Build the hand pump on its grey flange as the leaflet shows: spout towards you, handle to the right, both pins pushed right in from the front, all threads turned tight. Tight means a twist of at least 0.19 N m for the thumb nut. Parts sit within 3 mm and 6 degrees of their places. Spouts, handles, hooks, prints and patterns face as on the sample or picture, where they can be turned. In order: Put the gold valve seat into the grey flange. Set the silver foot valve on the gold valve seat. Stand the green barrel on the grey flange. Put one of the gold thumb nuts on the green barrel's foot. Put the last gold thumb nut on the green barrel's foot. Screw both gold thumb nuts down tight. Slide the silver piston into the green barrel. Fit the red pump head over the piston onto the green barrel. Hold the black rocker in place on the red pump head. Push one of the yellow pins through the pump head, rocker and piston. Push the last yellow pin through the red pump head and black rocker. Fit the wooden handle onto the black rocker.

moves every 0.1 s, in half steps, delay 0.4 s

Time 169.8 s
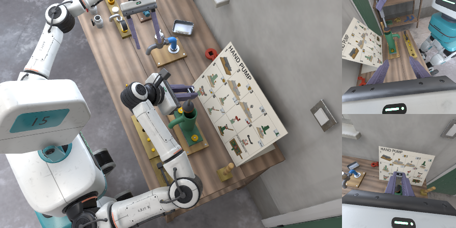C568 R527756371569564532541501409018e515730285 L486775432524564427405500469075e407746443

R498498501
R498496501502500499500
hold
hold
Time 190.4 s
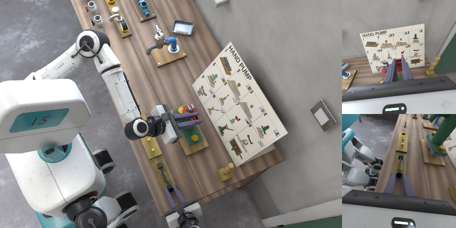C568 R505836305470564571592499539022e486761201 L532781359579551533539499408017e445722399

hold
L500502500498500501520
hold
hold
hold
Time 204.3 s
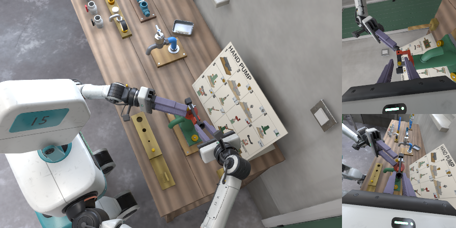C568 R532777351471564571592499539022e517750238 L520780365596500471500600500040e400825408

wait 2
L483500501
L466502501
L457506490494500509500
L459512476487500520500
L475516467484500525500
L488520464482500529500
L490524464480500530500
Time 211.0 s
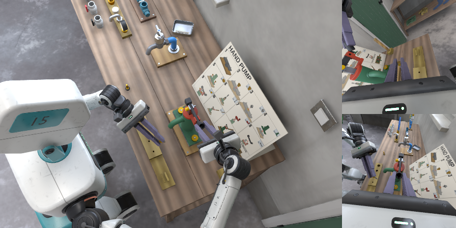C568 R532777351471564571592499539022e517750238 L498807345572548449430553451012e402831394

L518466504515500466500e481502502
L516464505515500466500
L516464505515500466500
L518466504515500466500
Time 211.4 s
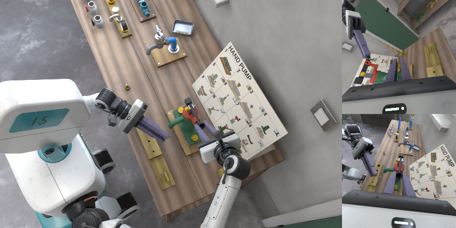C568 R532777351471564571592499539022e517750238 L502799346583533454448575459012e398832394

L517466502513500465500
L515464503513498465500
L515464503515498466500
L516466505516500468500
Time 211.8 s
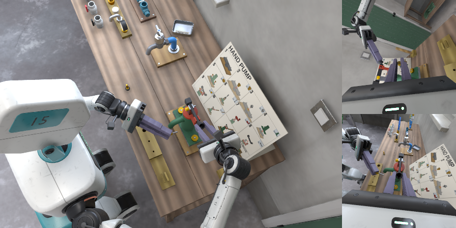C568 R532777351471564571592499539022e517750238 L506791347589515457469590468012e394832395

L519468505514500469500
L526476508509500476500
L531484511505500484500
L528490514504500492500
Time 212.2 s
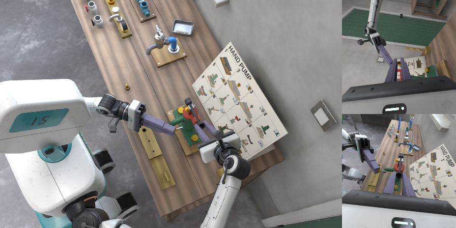C568 R532777351471564571592499539022e517750238 L510783347591497458494598479012e393831398

L523496510
L512500506
hold
L500500500
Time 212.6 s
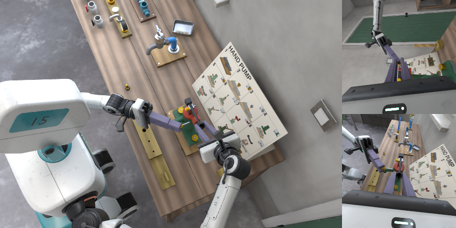C568 R532777351471564571592499539022e517750238 L516779350590486458507598484012e397828403

hold
hold
hold
hold
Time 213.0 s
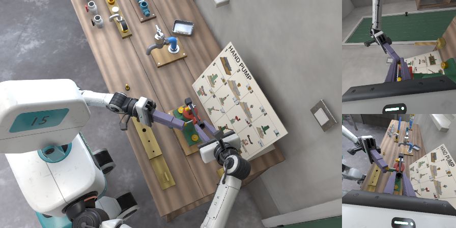C568 R532777351471564571592499539022e517750238 L518779350590487458507599485012e398828404

L504502502
L508502504
R497500500 L512502506
L515502506
R496500498501498502500 L516502508
R493500498 L518502511
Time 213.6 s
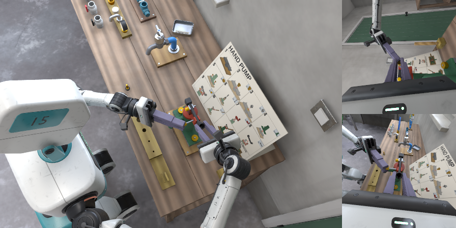C568 R532777351471564571592499539022e517750238 L518779351590487458507598484012e398827404

L514502509
L509502506
hold
hold
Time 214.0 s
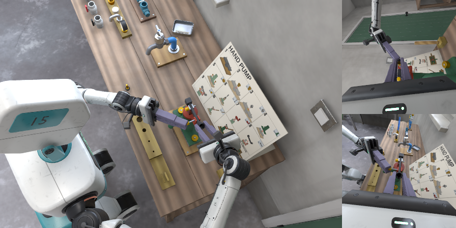C568 R532777351471564572592499538022e516750238 L521780352589486457508598484012e400826406

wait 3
L513502507
L524502512
R492500499 L527502515
L523502513501496502500
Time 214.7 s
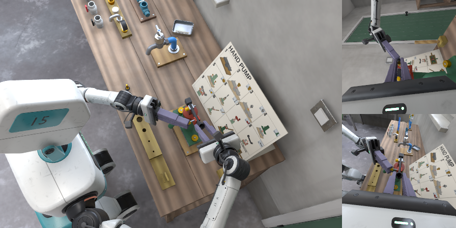C568 R532777351471564572592499538022e516750238 L522780352589486457507598484012e401826406

L516502511
hold
hold
hold
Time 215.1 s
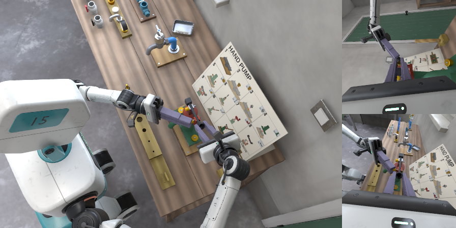C568 R532777351471564572592499538022e516750238 L525780354589486457507598484012e404824408

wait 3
R494500499 L502500503500498500500
R497500500498498501528 L497500500500498500528
R500500500 L496500498
R500500500 L498500497498500501500
hold
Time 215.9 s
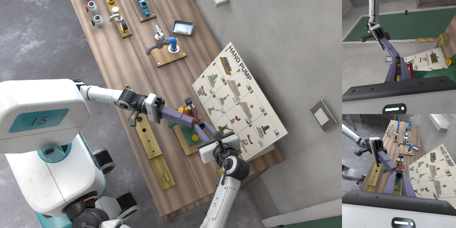C568 R532777351471564572592499538022e516750238 L526780354590487458507599485012e404824408

hold
hold
hold
hold
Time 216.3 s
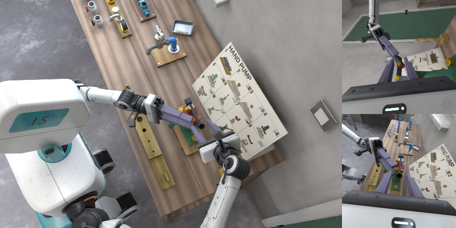C568 R532777351471564571592499539050e517750238 L525780354590487458507598484040e403825407

R506490488 L482502503
R512480473 L463500508500500500535
R524484452500502500500 L452488526
R535500433500504500500 L450472546
R545520423500508500500 L458456560
R551534421500512500500 L465444570
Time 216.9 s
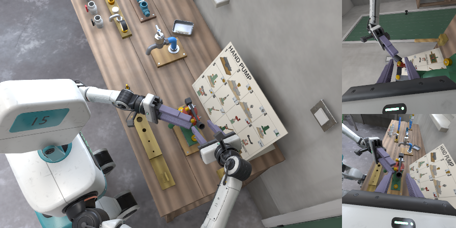C568 R533775348471564571592500539050e516750237 L521780354590487458507598484040e400825407

R553540422500514500500 L469438574
R556540425500516500500e473510458 L471438575
R564544436499522498500 L475444567
R567550449497526500500 L478452557
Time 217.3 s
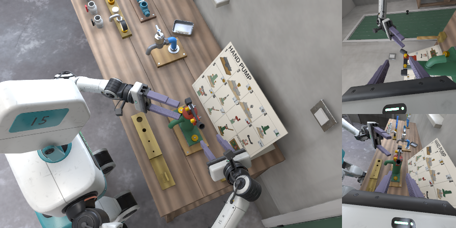C568 R543778332475564573594499533050e512753228 L512771367590487458507599484075e391818420

R555570463497524500500 L484466542
R537584476499520498500 L491478527
R519582495500514500500 L495490514
R508570511500510500500
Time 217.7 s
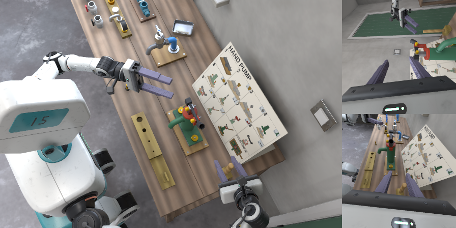C568 R556788318487564576598499518050e507756220 L506759381590487458507599484075e384803435

R501548522
R499528521
R498512511
R500504503
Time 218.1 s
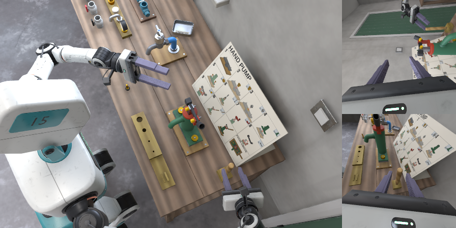C568 R562805316496564577600499506050e505760218 L504756385590487458507599484075e381798438

hold
hold
hold
hold
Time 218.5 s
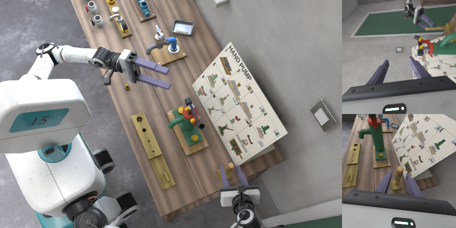C568 R561809319496564576600499506050e506761219 L504756385590487458507598484075e381798437

hold
R500508503
R499518508
R498526511
R500528513500502500500
R500524510
R500516507
R500510503
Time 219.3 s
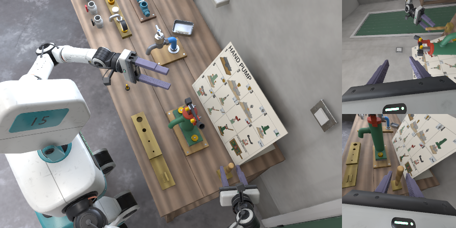C568 R561812320496564576600499506050e507762220 L504756385590487458507598484075e381798437

hold
hold
R500498500500500500460
hold
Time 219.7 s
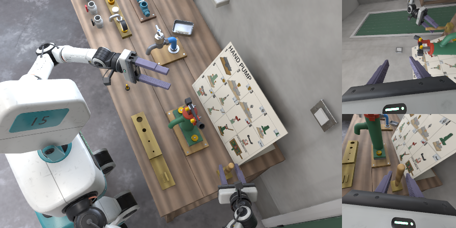C568 R561816322497564576600499505050e507763221 L504756385590487458507598484075e381798437

hold
hold
hold
hold
hold
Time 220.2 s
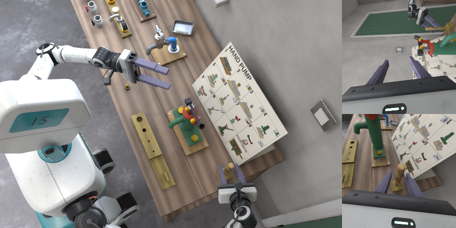C568 R561816322497564576600499505033e507763221 L504756385590487458507598484075e381798437

hold
R500482500
R500464500
R498448501501500502500e499480496
R497436502504500502500
R486416508511500504500
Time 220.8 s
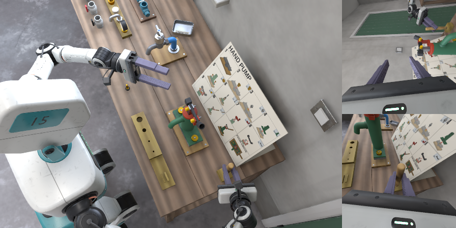C568 R561816322497564576600499505020e507763221 L504756385590487458507598484075e381798437

R475404514519500508500
R467398520526500511500 L500500500
R466396521530500513500
R463396521531500514500
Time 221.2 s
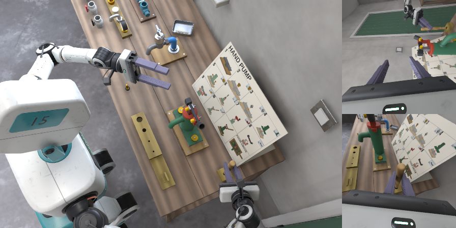C568 R560803322496563578600500505020e506759219 L504756385590487458507598484075e381798437

R465396520533500513500
R465396520531500511500
R463396518530500513500
R465400517528500511500
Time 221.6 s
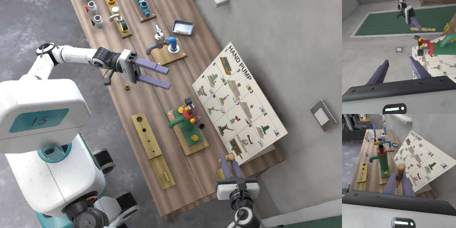C568 R553781326492546588600508505020e503758216 L504756385590487458507598484075e381798437

R469412519526500511500e491492494
R474446522522500509500
R478482524515500506500
R486506521
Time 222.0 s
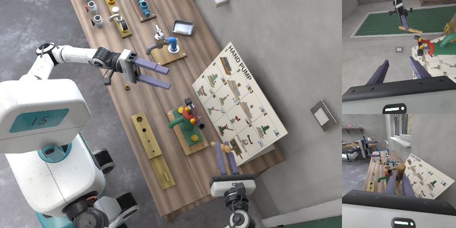C568 R545758330489524596598516507019e501758213 L504756385590487458507598484075e381798437

R493512513
R498510507
hold
R500502500
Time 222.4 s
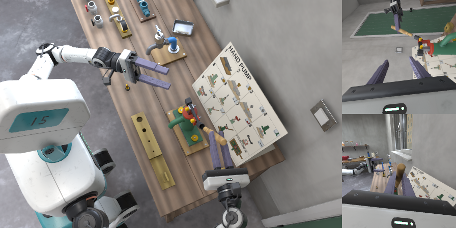C568 R540748335488510599597520510020e500757213 L504756385590487458507598484075e381798437

hold
hold
hold
hold
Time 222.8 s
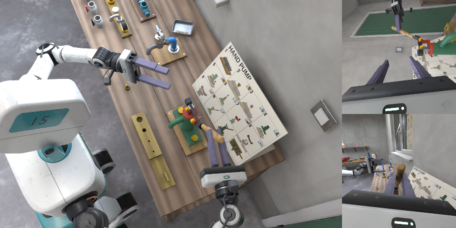C568 R539750337488510599597520510020e501758213 L504756385590487458507598484075e381798437

R498504501
R496508501
R495512504
R495512506500498500500
R495512506
R495514506497498500500
R493518510
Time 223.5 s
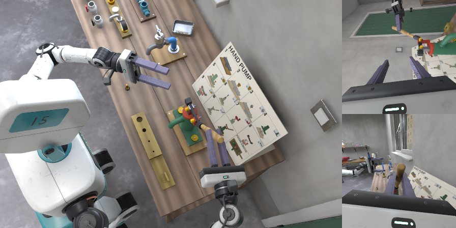C568 R539751337488510599598520510020e500758212 L504756385590487458507598484075e381798437

R493524513
R492526516
R491530517
R491528517
